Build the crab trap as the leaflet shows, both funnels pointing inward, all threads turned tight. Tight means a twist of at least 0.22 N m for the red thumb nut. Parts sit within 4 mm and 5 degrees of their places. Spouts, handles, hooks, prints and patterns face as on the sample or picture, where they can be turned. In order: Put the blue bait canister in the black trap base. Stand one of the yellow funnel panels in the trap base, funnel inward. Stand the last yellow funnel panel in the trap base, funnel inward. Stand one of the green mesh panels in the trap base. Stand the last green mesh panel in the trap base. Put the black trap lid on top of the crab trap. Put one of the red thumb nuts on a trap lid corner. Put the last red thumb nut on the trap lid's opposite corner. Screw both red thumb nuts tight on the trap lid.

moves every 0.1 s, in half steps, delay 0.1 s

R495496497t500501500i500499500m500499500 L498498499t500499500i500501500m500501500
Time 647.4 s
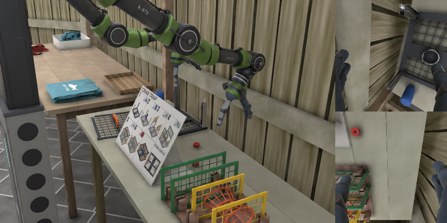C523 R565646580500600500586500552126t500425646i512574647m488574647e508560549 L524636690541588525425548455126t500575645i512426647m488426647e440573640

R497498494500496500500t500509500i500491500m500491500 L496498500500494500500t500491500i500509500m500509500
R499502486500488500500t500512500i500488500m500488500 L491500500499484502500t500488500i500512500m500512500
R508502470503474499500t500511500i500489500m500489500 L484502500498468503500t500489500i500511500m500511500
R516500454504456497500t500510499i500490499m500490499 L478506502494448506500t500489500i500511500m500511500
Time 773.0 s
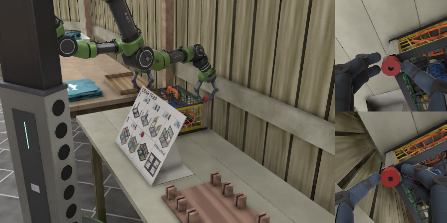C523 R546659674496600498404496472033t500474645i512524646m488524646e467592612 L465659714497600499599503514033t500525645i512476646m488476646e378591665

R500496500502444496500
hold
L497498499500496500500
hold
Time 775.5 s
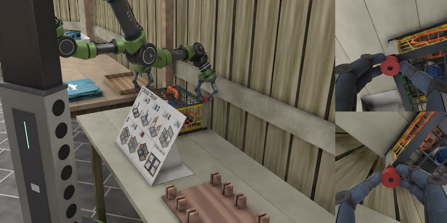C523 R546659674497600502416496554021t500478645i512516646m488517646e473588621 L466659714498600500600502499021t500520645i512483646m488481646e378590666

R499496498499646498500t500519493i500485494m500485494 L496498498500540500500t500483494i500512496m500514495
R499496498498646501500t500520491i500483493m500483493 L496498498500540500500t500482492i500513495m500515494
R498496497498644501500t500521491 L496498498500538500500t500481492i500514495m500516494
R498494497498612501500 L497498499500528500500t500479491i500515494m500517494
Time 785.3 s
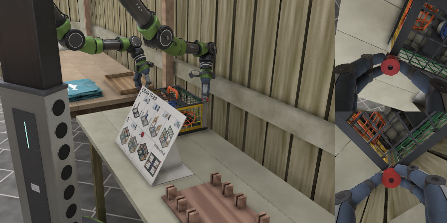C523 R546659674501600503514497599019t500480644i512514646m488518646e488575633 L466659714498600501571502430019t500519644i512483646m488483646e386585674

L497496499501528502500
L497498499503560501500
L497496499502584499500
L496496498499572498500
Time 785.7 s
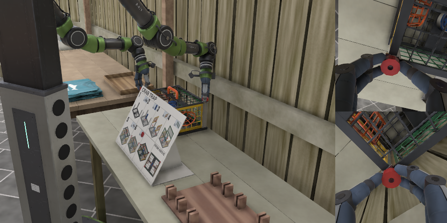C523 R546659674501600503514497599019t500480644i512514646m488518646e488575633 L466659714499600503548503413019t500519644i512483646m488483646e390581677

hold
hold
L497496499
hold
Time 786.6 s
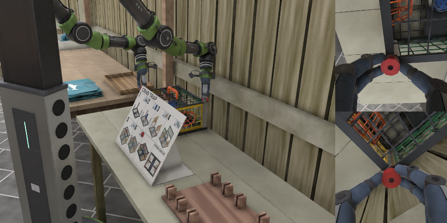C523 R546659674501600503514497599019t500480644i512514646m488518646e488575633 L465659714499600502524502403019t500519644i512483646m488483646e395577680

L497496499500540500500
hold
hold
hold
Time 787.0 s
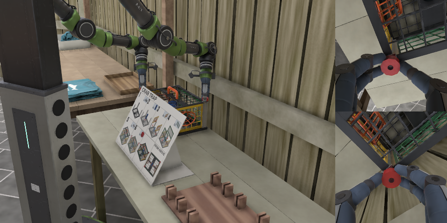C523 R546659674501600503514497599019t500480644i512514646m488518646e488575633 L465659714500600502504502400019t500519644i512483646m488483646e399574682

hold
R496496498
hold
hold
hold
R496496498500500500500
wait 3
R498496497t500514495i500488495m500487495 L497496499502498499500t500485494i500512496m500512496
R500494496501496502500t500504499i500496499m500496499 Lt500495499i500503499m500503499
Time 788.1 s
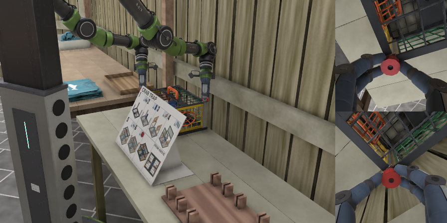C523 R546659674501600503515497599019t500480644i512514646m488518646e488575633 L465659714500600502504502400019t500519644i512483646m488483646e399574682

R501494495501494502500t500499500i500501500m500501500 L497496499502494499500t500501500i500499500m500499500
R500494496501490502500t500498500i500502500m500502500 L497496499500492500500t500502500i500498500m500498500
R500496496500488500500t500497500i500502500m500503500 L497498499500486500500t500503500i500497500m500497500
R498496497500476500500t500497500i500502500 L496498498500478500500i500496500m500496500
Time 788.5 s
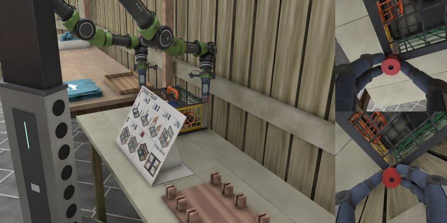C523 R546659674500600503511497599024t500478644i512517647m488521646e488575633 L465659714500600502507502400024t500522645i512481646m488481646e398574681

R499498498500440500500t500499500i500501499m500502500 L498498497500448500500t500502500
R498498501501398502500t500501500 L496498498500416500500i500497500m500497500
R497498499500370500500 L496498498500392500500i500497500m500498500
R496496498500358500500i500499499 L495498499500384500500t500501500m500498500
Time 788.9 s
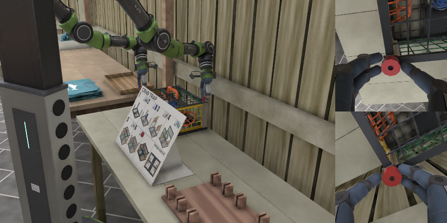C523 R546659674498600503472497596028t500476645i512520646m488523646e481581629 L466659714498600502540503408030t500525645i512478646m488477646e391581677

R495496496501356497500 L496498498501380497500
R496496498502356499500 L497498499501380497500
R497498499502356499500i500502500 L499498498501380497500
R498498501502356499500 L499498498500382500500
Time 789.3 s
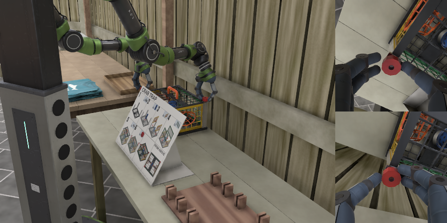C523 R546659674496600501409496542028t500476645i512519646m488523646e471589618 L465659714497600501590503456033t500525645i512476646m488476646e381588669

R500500500501362497500 L499498498500386500500
R499498498501370497500 L499498498501392497500
R500496500502402496500 L499498498501418497500
R500496500502444496500 L499498498501454497500
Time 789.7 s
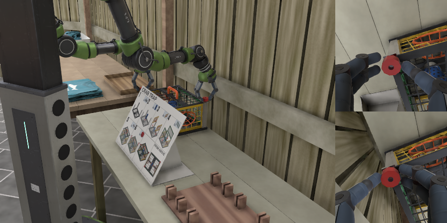C523 R546659674496600498407496464029t500476645i512521646m488523646e467593611 L465659714497600499598503521033t500525645i512476646m488476646e377591664

hold
R497498499
hold
Rt500500501i500500501m500499500 Lt500499500i500501500m500501500
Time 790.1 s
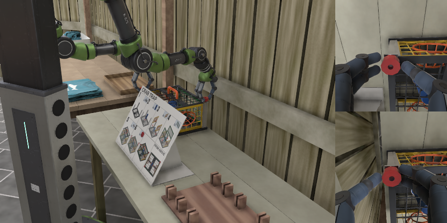C523 R546659674498600499414497449028t500477645i512521646m488523646e467593610 L466659714498600499594502534033t500525645i512476646m488476646e377591663

Rt500503501i500497501m500495500 Lt500496500i500505500m500504500
R496498498500502500500 L497498499500502500500
Rt500499500i500495500m500495500 L497498499500504500500t500496500i500505500m500504500
R496498498500504500500t500499500i500495500m500495500 Lt500501500i500505500m500504500
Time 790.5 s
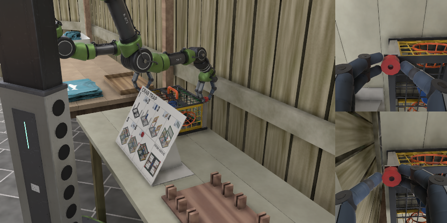C523 R546659674498600499413497450025t500477646i512519647m488519647e467593610 L466659714498600499594502533026t500522645i512480646m488479646e377591663

R496498498500508500500i500494500m500501500 L497500499500508500500i500505500m500504500
R497498499500514500500t500509498i500496499m500496499 L497498499500512500500i500499500m500504500
R497498499500542500500t500518494i500491496m500490496 L499498498500520500500i500499500m500504500
R497500499498578501500t500522491i500487494m500485494 L499498498500528500500t500494498i500506498m500503499
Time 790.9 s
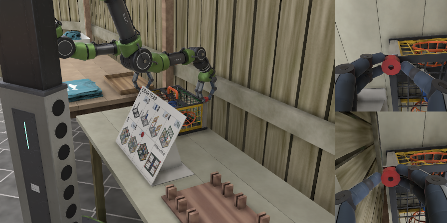C523 R546659674497600499409497458022t500478646i512516647m488518646e467593611 L465659714497600499596503527026t500524645i512480647m488482647e377591664

R497498499498612501500t500519492i500489495m500487495 L499498498500534500500t500486496i500512496m500509497
R497498499500632500500t500520492i500487495m500486495 L497498499502536499500t500481493i500517494m500513495
R496498498499642498500t500521491i500485494m500484494 L498498501501538497500t500485494
R496496498499646498500t500522490i500484493m500483493 L497498499499538498500t500487495i500515495m500511496
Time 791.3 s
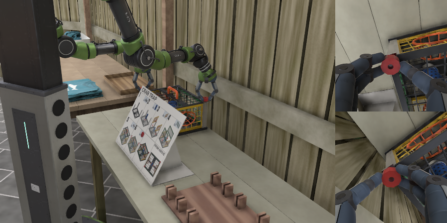C523 R546659674496600502404496527020t500479645i512515646m488517646e470590617 L466659714497600500600503506020t500520644i512482647m488484646e378591665

R496496498497648499500 L498498501499538498500
R497496499497648499500 L498498501500538500500t500485494i500516494m500512495
R497496499497646499500 L497498499500538500500t500486495i500515495m500511496
R497496499497646499500 L497498499500540500500t500484494i500517494m500513495
